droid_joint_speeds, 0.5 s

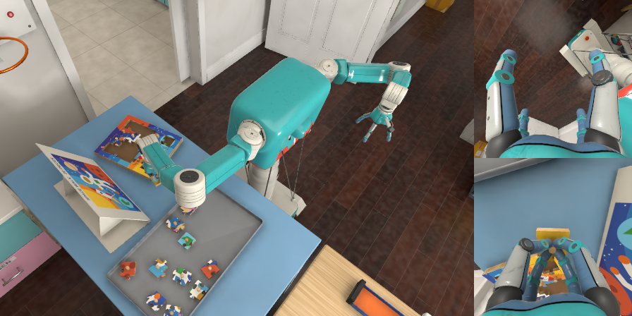R joints 89 101 109 119 -99 -73 -53, -200 -524 89, 0 0 -100, -81 -58 0, 7, tips 0 -11 122, 9 0 123, 0 10 123, -11 0 123. L joints 81 59 -43 122 -75 110 -7, 368 205 211, 0 0 -100, 0 -100 0, 126, tips 0 73 123, 73 0 123, 0 -73 123, -73 0 123. Torso joints 328. Base. Camera 483 -903 1277, -34 46 -82, 76 65 5

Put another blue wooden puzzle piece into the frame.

[0.02, 0.59, -0.03, -0.44, -0.13, 0.09, -0.88, 1.00, 0.000, 0.000, 0.000, 0.000, 0.000, 0.000, 0.000, 0.000, 0.000, 0.000, 0.000, 0.000, 0.00, 0.00, 0.00, 0.00, 0.00, 0.00, 0.00, 0.00, 0.000, 0.000, 0.000, 0.000, 0.000, 0.000, 0.000, 0.000, 0.000, 0.000, 0.000, 0.000, 0.000, 0.000, 0.000, 0.000]
